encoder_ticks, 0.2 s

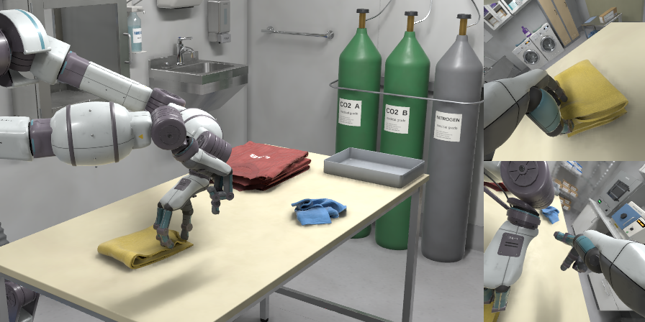R joints 100 14 -78 63 84 -57 -18, 883 122 155, 0 -1 -100, 47 89 0, 0, tips 81 108 104, 24 71 157, 8 54 93. L joints 80 40 -63 81 100 -69 -64, 748 137 37, 0 -6 -100, 4 100 -6, 49, tips 21 -23 153, 30 -92 155, 6 -92 154. Torso joints 471. Base. Camera 1885 -1125 764, -56 77 -29, 81 59 0
3191,2205,1165,2766,3009,1405,1846,0,81,108,104,24,71,157,8,54,93,2960,2499,1330,2968,3184,1263,1320,49,21,-23,153,30,-92,155,6,-92,154,471,0,0,2048

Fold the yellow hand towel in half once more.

3190,2205,1165,2765,3010,1405,1846,0,33,51,96,24,73,157,8,54,93,2961,2498,1328,2968,3179,1263,1323,48,21,-23,154,29,-92,155,6,-92,154,471,0,0,2048
